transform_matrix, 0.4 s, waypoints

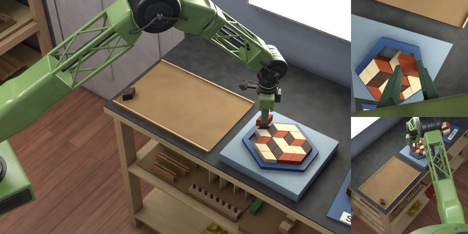R 962 -243 101, 0 0 -100, 63 77 0, 31. Base. Camera 39 -1288 1485, 34 62 -70, 85 -52 -4
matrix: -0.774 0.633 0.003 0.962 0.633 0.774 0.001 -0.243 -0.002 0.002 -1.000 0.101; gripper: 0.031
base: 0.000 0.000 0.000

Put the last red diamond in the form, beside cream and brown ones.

matrix: -0.774 0.633 -0.005 0.961 0.633 0.774 0.000 -0.243 0.004 -0.003 -1.000 0.088; gripper: 0.021
